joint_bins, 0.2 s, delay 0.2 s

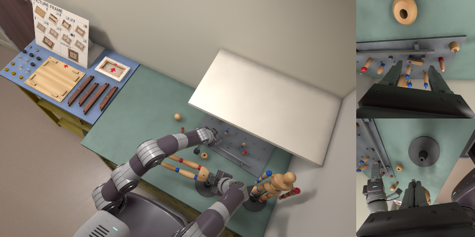R joints 18 -6 6 127 -141 -56 38, 353 -163 162, 22 47 -85, -95 -11 -31, 7. L joints -29 44 -6 89 -11 22 17, 581 -83 62, 49 -19 -85, 37 93 1, 67. Torso joints 567. Base. Camera 57 -154 1284, 39 21 -90, 49 -87 0

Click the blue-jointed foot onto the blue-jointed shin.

128 128 128 128 128 128 128 1 128 133 128 123 128 127 128 181 128 128 128 128
